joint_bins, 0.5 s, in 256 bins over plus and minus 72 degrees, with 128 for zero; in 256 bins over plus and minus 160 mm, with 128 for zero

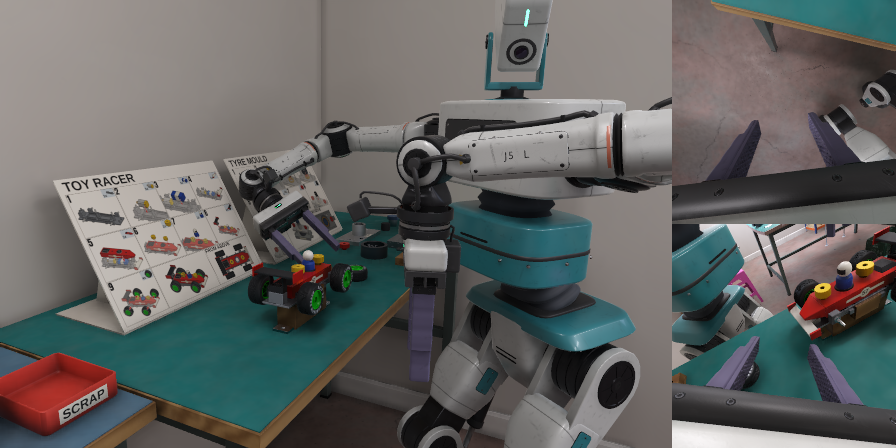R joints 87 64 -107 86 -31 84 -81, 373 -227 76, -39 75 -53, 89 18 -41, 74. L joints 106 55 -108 113 96 -82 26, 422 250 73, 0 0 -100, -50 -87 0, 73. Torso joints 300. Base. Camera 765 764 392, -39 -89 -22, -92 40 1

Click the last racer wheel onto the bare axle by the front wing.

126 145 129 154 115 135 76 147 128 128 128 128 128 128 128 145 127 128 128 128
